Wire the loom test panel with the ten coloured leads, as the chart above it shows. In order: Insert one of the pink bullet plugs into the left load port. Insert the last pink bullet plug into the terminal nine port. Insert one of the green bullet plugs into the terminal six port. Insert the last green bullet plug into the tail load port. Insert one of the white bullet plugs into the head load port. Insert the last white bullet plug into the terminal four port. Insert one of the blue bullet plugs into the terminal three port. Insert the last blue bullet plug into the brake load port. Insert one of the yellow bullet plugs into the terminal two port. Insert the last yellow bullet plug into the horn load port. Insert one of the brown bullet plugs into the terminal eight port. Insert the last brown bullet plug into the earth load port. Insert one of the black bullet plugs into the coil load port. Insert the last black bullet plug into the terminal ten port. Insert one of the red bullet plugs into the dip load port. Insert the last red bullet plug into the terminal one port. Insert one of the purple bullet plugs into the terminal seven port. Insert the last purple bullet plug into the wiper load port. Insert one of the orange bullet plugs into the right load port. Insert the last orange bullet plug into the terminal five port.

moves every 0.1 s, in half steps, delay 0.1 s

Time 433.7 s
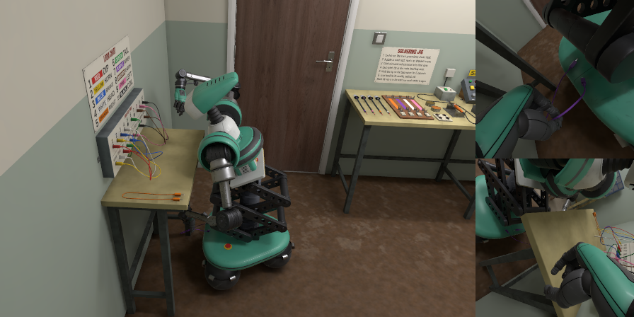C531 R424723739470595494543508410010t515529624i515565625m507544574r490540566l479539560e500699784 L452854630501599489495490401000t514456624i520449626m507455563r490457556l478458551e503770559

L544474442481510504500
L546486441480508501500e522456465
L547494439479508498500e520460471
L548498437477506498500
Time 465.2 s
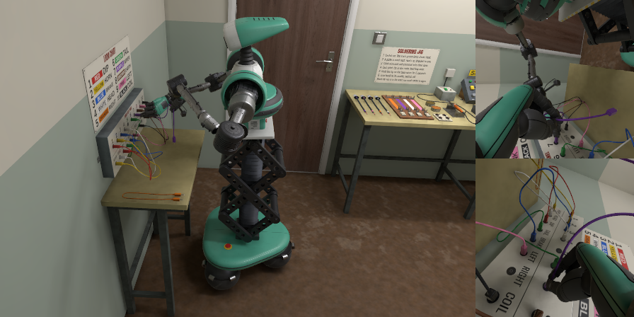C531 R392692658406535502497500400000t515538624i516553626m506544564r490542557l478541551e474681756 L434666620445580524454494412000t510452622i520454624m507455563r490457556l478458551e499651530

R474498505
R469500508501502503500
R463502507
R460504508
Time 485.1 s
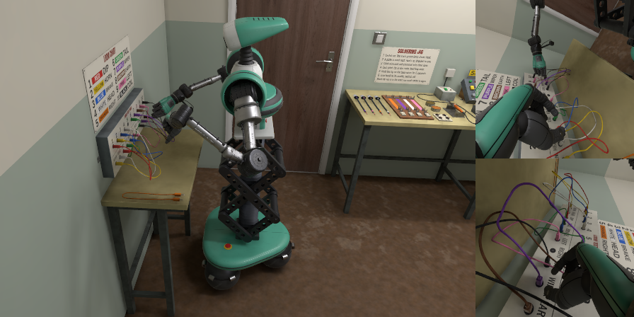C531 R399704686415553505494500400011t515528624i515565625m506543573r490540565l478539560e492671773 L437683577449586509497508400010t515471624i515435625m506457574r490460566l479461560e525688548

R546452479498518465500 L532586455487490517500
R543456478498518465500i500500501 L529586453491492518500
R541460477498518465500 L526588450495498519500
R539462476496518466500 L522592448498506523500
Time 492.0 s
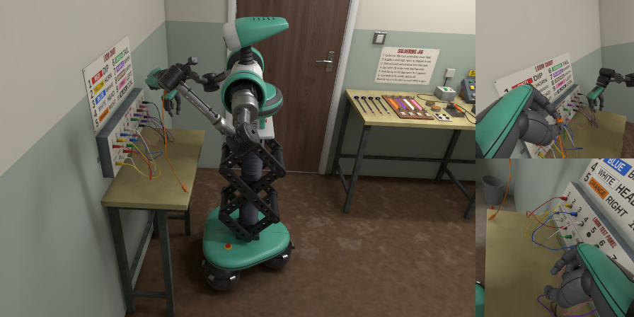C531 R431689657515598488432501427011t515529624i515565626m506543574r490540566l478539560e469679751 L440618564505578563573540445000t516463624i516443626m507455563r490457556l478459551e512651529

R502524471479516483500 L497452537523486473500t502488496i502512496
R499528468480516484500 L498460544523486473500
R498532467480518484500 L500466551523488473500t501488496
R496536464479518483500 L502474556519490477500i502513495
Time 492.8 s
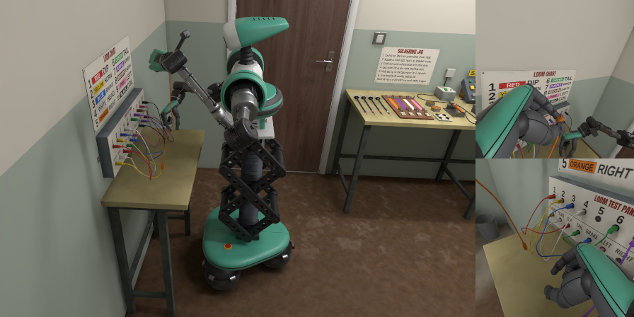C531 R431702642530584455416501446010t515529624i515565626m506543574r490540566l478539560e479692745 L440603586515554583591525467000t517464624i516442626m507455563r490457555l478459551e510646529

R497522480488510491500 L504498557501500498500
R498518484491508495500 L505500553
R498514489493506497500 L505500549t500488496
R500508494496504499500 L505500543
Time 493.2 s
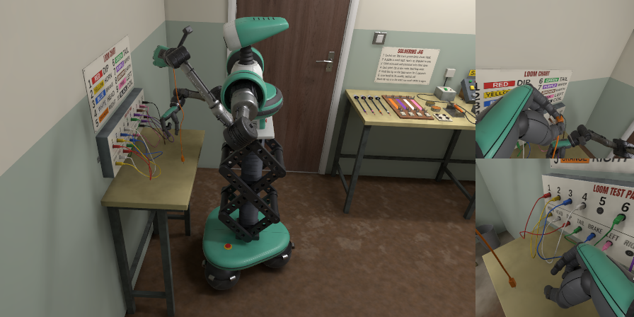C531 R430707637531578446412502452011t515529624i515565626m506543574r490540566l478539560e482696742 L441603598516553583591524467000t517464624i516442626m507455563r490457555l478459551e509645529

L505500538
L503500531
L502500524
L502500518
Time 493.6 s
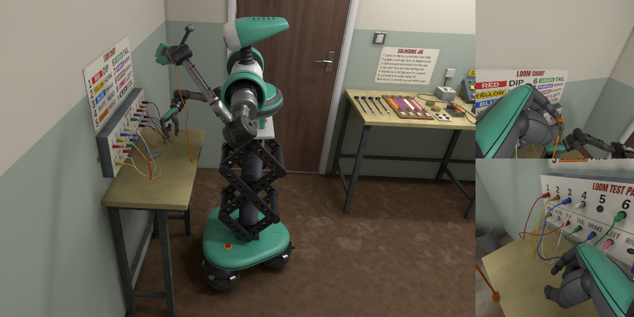C531 R430707637531578445412502453011t515529624i515565626m506543574r490540566l478539560e483697742 L441603606516553583591524467000t517464624i516442626m507455563r490457555l478459551e509643528

L501498513
L502500507
L501500503
hold
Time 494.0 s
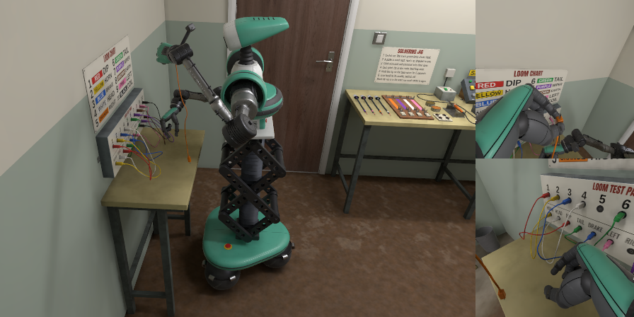C531 R430707637531578445412502453011t515529624i515565626m506543574r490540566l478539560e483697742 L441603608516553583591524467000t517464624i516442626m507455563r490457555l478459551e508642528

Lt499488496
hold
hold
hold
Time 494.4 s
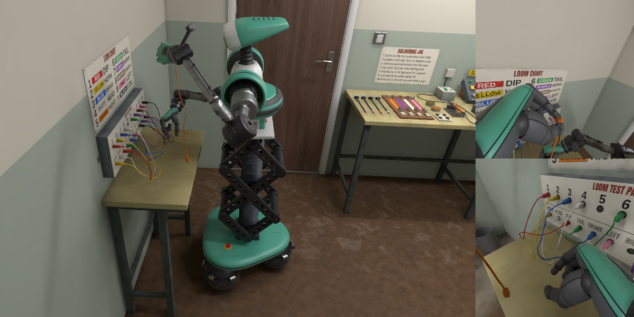C531 R430707637531578445412502453011t515529624i515565626m506543574r490540566l478539560e483697742 L441603608516553583591524467000t515464624i516442626m507455563r490457555l478459551e508642528

hold
hold
hold
hold
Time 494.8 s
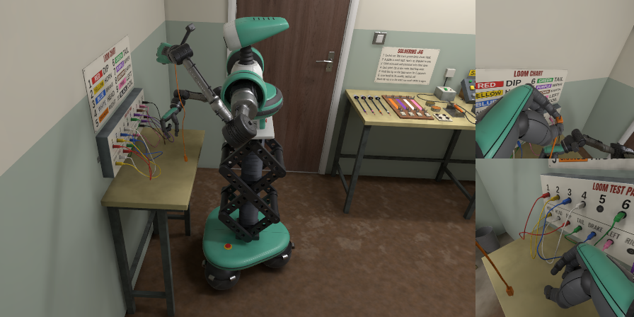C531 R430707637531578445412502453011t515529624i515565626m506543574r490540566l478539560e483697742 L441603608516553583591524467000t515464624i516442626m507455563r490457555l478459551e508642528

hold
hold
hold
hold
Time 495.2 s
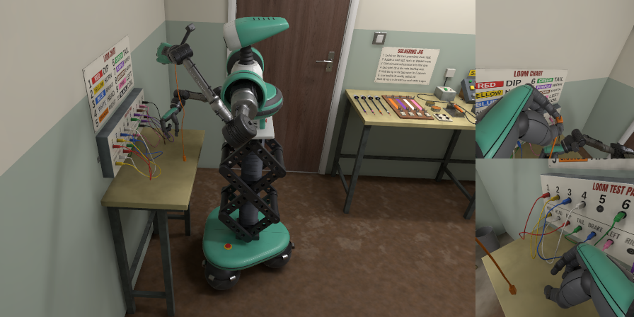C531 R430707637531578445412502453011t515529624i515565626m506543574r490540566l478539560e483697742 L441603608516553583591524467000t515464624i516442626m507455563r490457555l478459551e508642528

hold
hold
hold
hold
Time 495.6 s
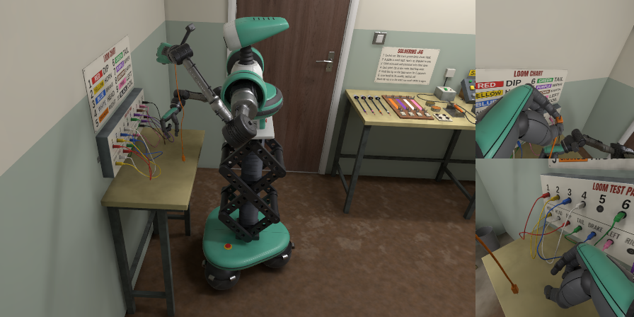C531 R430707637531578445412502453011t515529624i515565626m506543574r490540566l478539560e483697742 L441603608516553583591524467000t515464624i516442626m507455563r490457555l478459551e508642528

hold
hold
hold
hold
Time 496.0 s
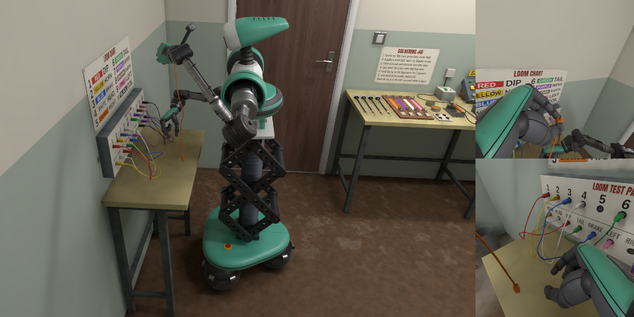C531 R430707637531578445412502453011t515529624i515565626m506543574r490540566l478539560e483697742 L441603608516553583591524467000t515464624i516442626m507455563r490457555l478459551e508642528

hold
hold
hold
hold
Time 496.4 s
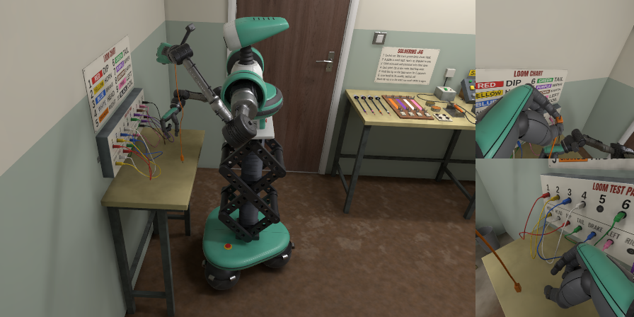C531 R430707637531578445412502453011t515529624i515565626m506543574r490540566l478539560e483697742 L441603608516553583591524467000t515464624i516442626m507455563r490457555l478459551e508642528

Lt502488496
hold
hold
hold
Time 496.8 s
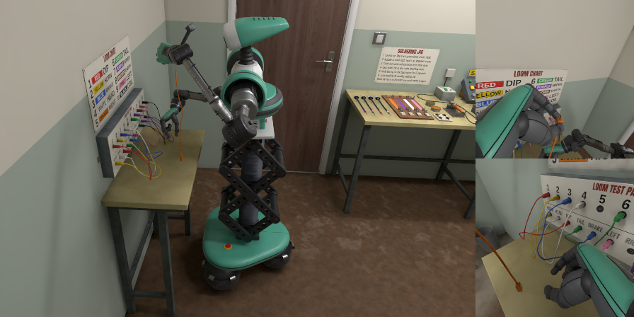C531 R430707637531578445412502453011t515529624i515565626m506543574r490540566l478539560e483697742 L441603608516553583591524467000t515464624i516442626m507455563r490457555l478459551e508642528

hold
hold
hold
hold
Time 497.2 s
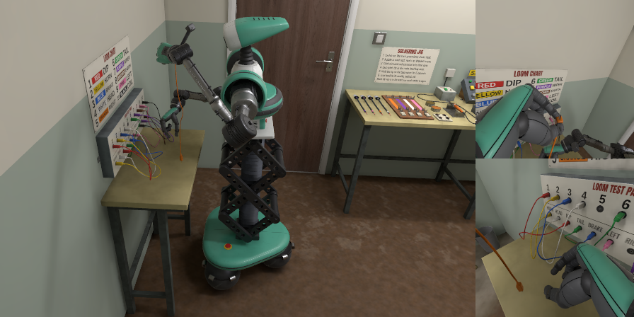C531 R430707637531578445412502453011t515529624i515565626m506543574r490540566l478539560e483697742 L441603608516553583591524467000t515464624i516442626m507455563r490457555l478459551e508642528

hold
hold
hold
R501512492500494500500
R503526480499486497500
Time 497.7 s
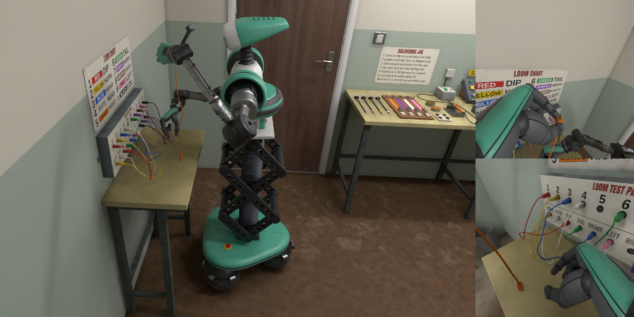C531 R430707637531578445412502453011t515529624i515565626m506543574r490540566l478539560e483697742 L441603608515553583591524467000t515464624i516442626m507455563r490457555l478459551e508642528

R506540468500478496500
R508552462500472496500
R510558457500470496500
R513556456501470496500
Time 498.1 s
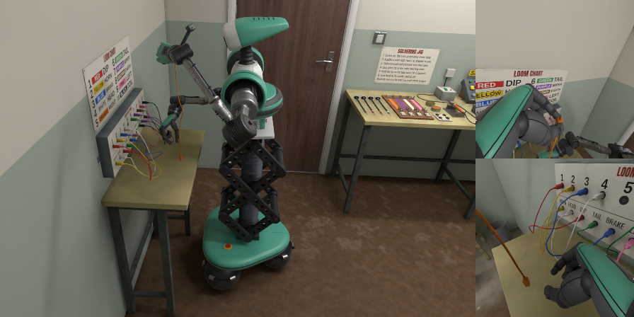C531 R432715631541577450420504440011t515529624i515565626m506543574r490540566l478539560e480698737 L441603608515553583591524468000t515464624i516442626m507455563r490457555l478459551e508642528

R513544460501476496500
R517530468501484498500
R517516477
R517504483
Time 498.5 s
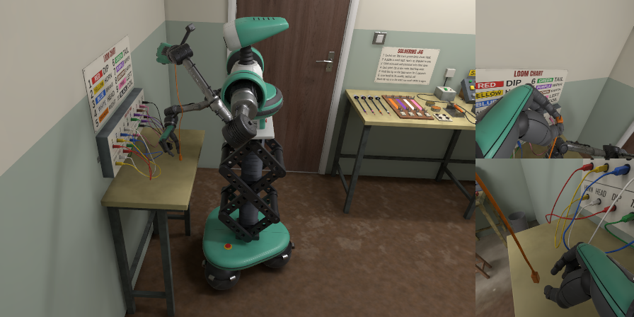C531 R436725623552575459433506426011t515529624i515565626m506543574r490540566l478539560e477698729 L441603608515553583591524467000t515464624i516442626m507455563r490457555l478459551e508642528

R512500490500500500500
hold
hold
R500498500
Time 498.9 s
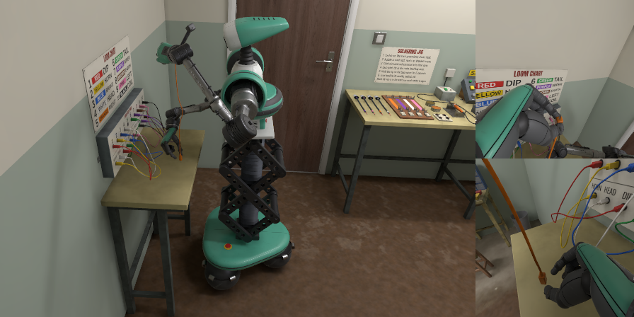C531 R438726620552575460433506426011t515529624i515565626m506543574r490540566l478539560e477699727 L441603608516553583591524467000t515464624i516442626m507455563r490457555l478459551e508642528

hold
R506496496500498500500
R511496489499496502500
R513496488
R510498491
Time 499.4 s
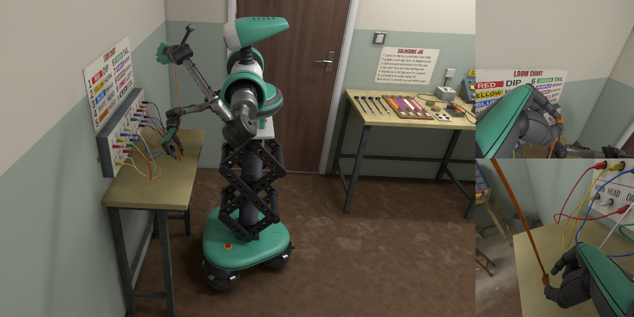C531 R440725619552576460435505425010t515529624i515565626m506543574r490540566l478539560e477699727 L441603608516553583591524467000t515464624i516442626m507455563r490457555l478459551e508642528

R507500494
R506500496
R505500498
hold
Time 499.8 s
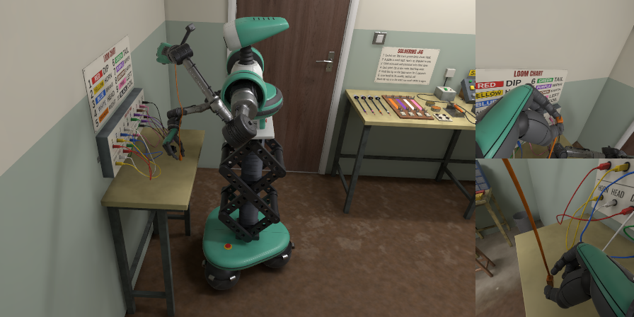C531 R441725618552576460435505425011t515529624i515565626m506543574r490540566l478539560e477699726 L441603608516553583591524467000t515464624i516442626m507455563r490457555l478459551e508642528

hold
R500500500t500503500i500496500
Rt500505500i500494500
Rt500505500i500494500
Rt500505500i501493500
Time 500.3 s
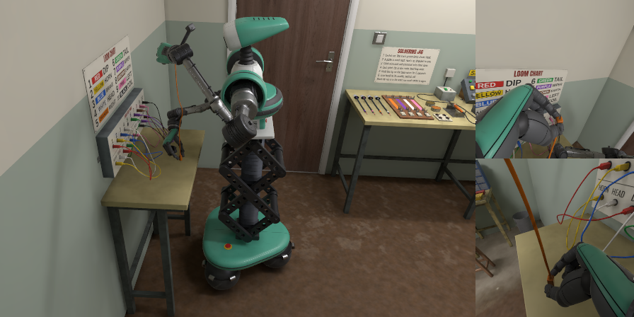C531 R441725617552576460435505425005t515532625i515561626m506543574r490540566l478539560e477699726 L441603608516553583591524467000t515464624i516442626m507455563r490457555l478459551e508642528

Rt500505500i501493500
Rt500501499i500497499
Rt501511496i502488495m500500499r500500499l500501499
Rt503522491i504479490m500500497r500500497l501500497
